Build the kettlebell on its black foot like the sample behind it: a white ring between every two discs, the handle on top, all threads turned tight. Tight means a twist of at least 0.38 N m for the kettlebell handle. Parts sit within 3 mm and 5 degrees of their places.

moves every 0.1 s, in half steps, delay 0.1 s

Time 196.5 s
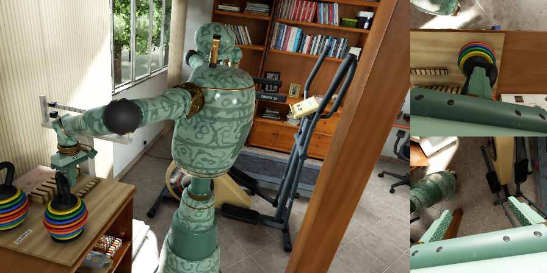C524 R554597680501600500536499593110e488554652 L401645443499600500461500408000e458561408

L419500475500492500500
L419502510500492500500
L434504549497492501500
L454502577497492501500
L489502586499492502500
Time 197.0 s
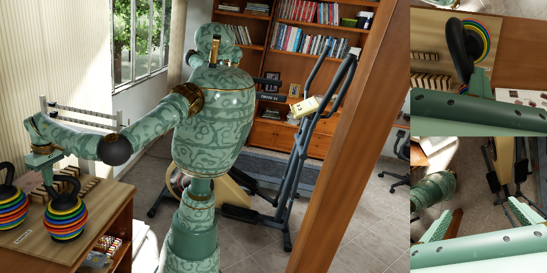C524 R554597679501600501536499593110e488554652 L383645445501600500468501405000e450589414

L524500581501492503500
L557500561499492502500
L577498531499492502500
L577500499502492501500
L568500475503494499500
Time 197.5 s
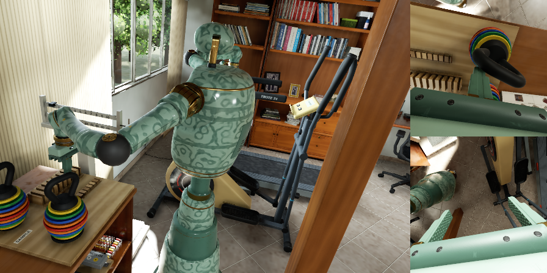C524 R554597680501600501536499593110e488554652 L396646459499600499476499403000e452586413

L548498466501496498500
L528492465501496498500
L509468480
L498446496
L481450496
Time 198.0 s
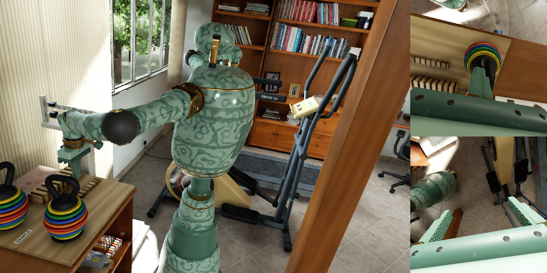C524 R554597679501600501536499593110e488554652 L403640453500600500479500402000e457567408

L466470487500500500540
L454490480
L449504477
L467506485498500499500
hold
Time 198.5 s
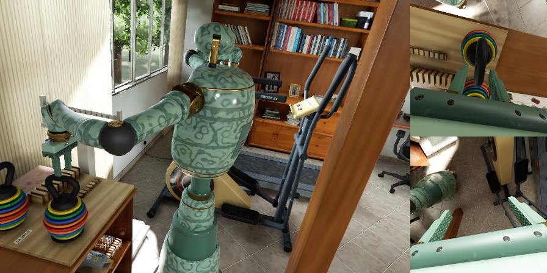C524 R554597679501600501536499593110e488554652 L393637449500600501479501402040e454577410

hold
hold
hold
hold
L498502499500496500500
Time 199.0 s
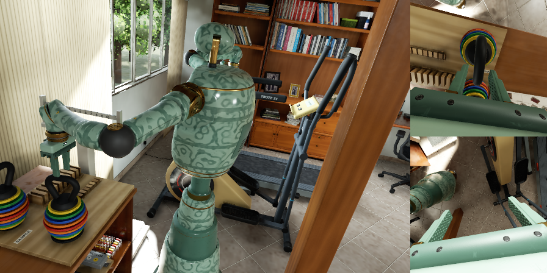C524 R554597679501600501536499593110e488554652 L392636449500600500479500402040e453580411

L498504499500490500500
L500512500500484500500
L500524500500480500500
L500536500500484500500
L500540500
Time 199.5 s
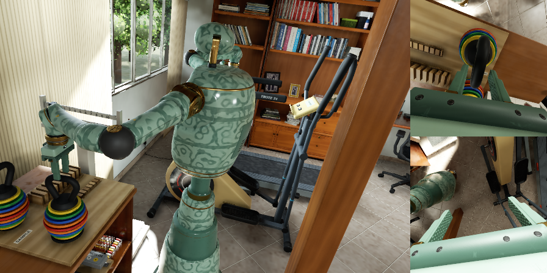C524 R554597679501600501536499593110e488554652 L392641449500600500491500400040e453582411

L503530499
L502516501
L500506500
hold
hold
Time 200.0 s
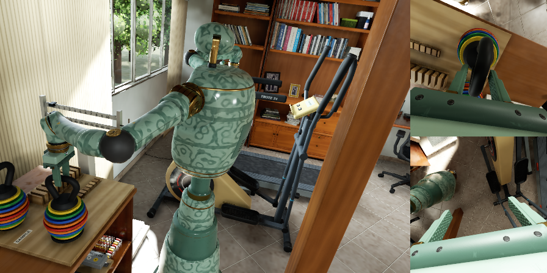C524 R554597679501600501536499593110e488554652 L392646449500600500493500400040e453585412

L500498500500500500460
hold
hold
hold
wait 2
L501500503502542501500e504508500
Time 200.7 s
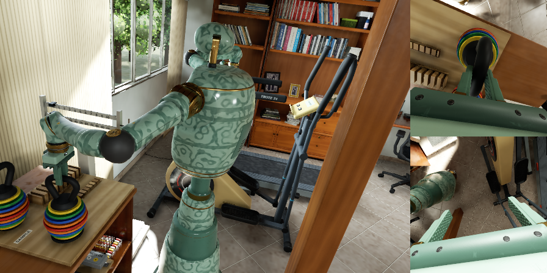C524 R554597679501600501536499593110e488554652 L392646449500600500493500400023e453585411

L501500503500586500500
L501498503501602498500
L501498503501604498500
L502498504501604498500e502518504
L502498504499604497500
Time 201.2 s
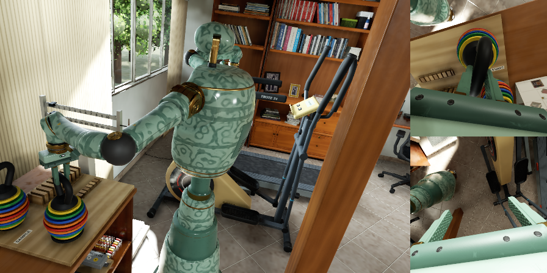C524 R554597679501600501536499593110e488554652 L392646449499600500429499429024e454587412

L502498504499604497500
L502498504499600497500
L502498504501582498500e501518505
L502498504501560498500
L502498504499536497500
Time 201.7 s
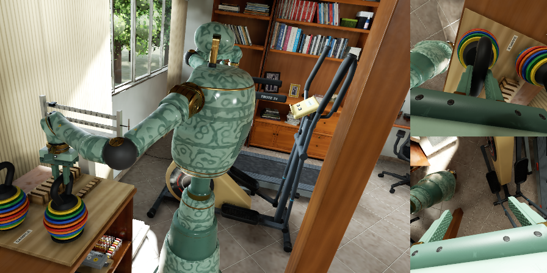C524 R554597679501600501536499593110e488554652 L392646449499600500401499511024e455591413

hold
hold
L502498504500508500520
hold
hold
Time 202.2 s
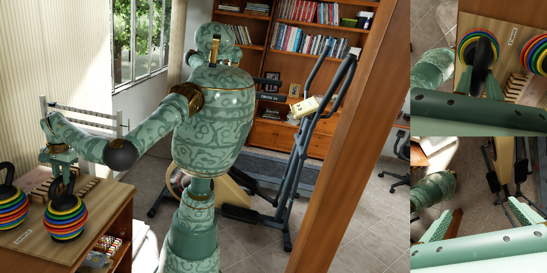C524 R554597679501600501536499593110e488554652 L392646449500600500403500524039e455592413

hold
L499498497
L499486497
L500472500
L502454501
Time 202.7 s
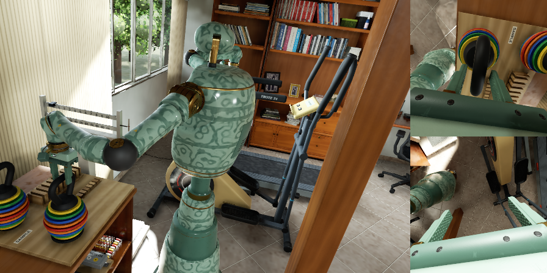C524 R554597679501600501536499593110e488554652 L392645449500600500404500527044e455591413

L503440499
L508436491
L514438480e515432479
L519444479e519458483
L523458477e525512489
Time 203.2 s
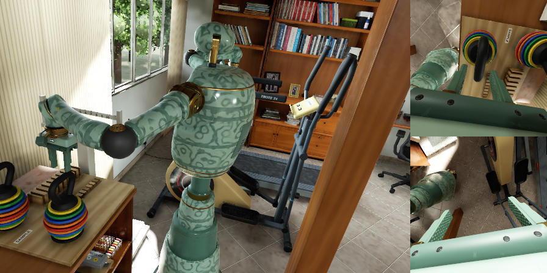C524 R554597680501600500536499593110e488554652 L393630447499600500404499527044e455578409

L528472468e529546494
L530480464e531546495
L527484467
L522492474
L515496483
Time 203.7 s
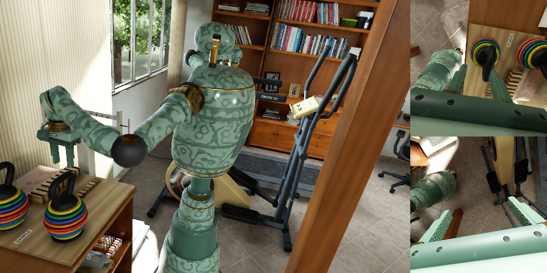C524 R554597679501600501536499593110e488554652 L400622439499600500404499527044e463586407

hold
hold
hold
hold
hold
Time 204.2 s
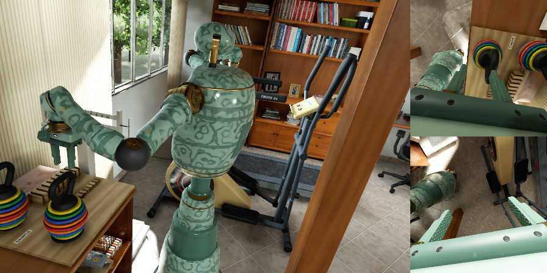C524 R554597679501600501536499593110e488554652 L402621437500600500404500527044e465587407

hold
hold
hold
hold
hold
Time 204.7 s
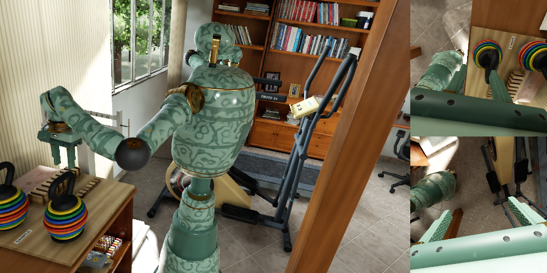C524 R554597679501600501536499593110e488554652 L402621437500600500404500527044e465587407

hold
hold
hold
hold
hold
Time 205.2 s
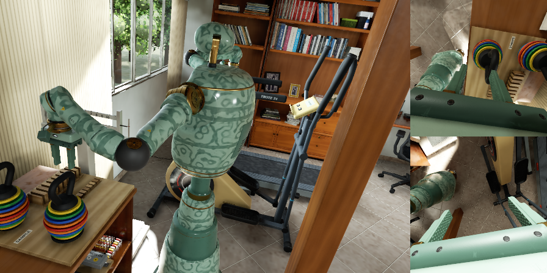C524 R554597679501600501536499593110e488554652 L402621437500600499404500527044e465587407

done
